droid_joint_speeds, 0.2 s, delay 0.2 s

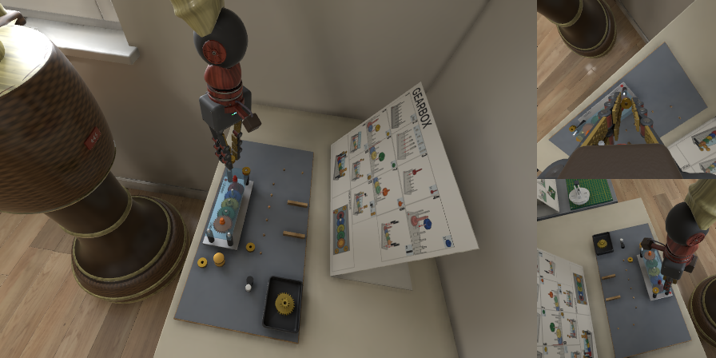R joints 3 22 40 90 0 28 -141, 566 -28 130, -1 0 -100, 67 74 0, 20. Torso joints 351. Base. Camera 661 -419 606, 0 57 -82, 99 8 6

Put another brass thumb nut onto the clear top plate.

[0.00, 0.03, 0.02, -0.01, -0.01, -0.05, -0.21, 0.91, 0.000, 0.000, 0.000, 0.00]
